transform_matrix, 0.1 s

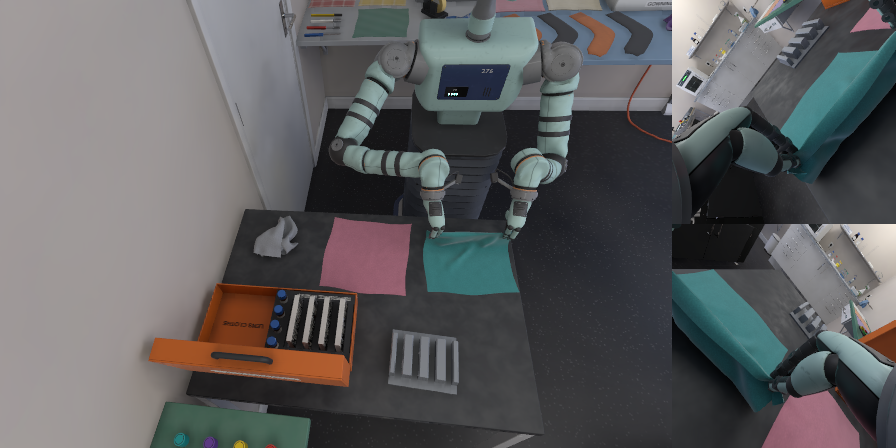R 510 -91 80, 2 1 -100, 99 11 2, 0, tips 12 31 106, 17 41 105, 2 38 105. L 499 106 82, 3 0 -100, -99 10 -3, 0, tips 13 -31 105, 18 -42 105, 6 -39 105. Base. Camera 1159 -224 1010, -58 -14 -80, -12 99 -8
right matrix: -0.109 0.994 0.019 0.510 0.994 0.109 0.009 -0.091 0.007 0.020 -1.000 0.080; gripper: 0.000; thumb: 0.012 0.031 0.106; index: 0.017 0.041 0.105; middle: 0.002 0.038 0.105
left matrix: -0.104 -0.994 0.026 0.499 -0.995 0.104 -0.002 0.106 -0.001 -0.026 -1.000 0.082; gripper: 0.000; thumb: 0.013 -0.031 0.105; index: 0.018 -0.042 0.105; middle: 0.006 -0.039 0.105
base: 0.000 0.000 0.000

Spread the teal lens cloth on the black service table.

right matrix: -0.109 0.994 0.023 0.520 0.994 0.109 0.010 -0.091 0.007 0.024 -1.000 0.082; thumb: 0.015 0.056 0.094; index: 0.016 0.026 0.098; middle: 0.004 0.031 0.101
left matrix: -0.103 -0.994 0.030 0.508 -0.995 0.103 -0.003 0.108 0.000 -0.030 -1.000 0.083; thumb: 0.015 -0.054 0.095; index: 0.016 -0.028 0.098; middle: 0.004 -0.033 0.101
base: 0.000 0.000 0.001
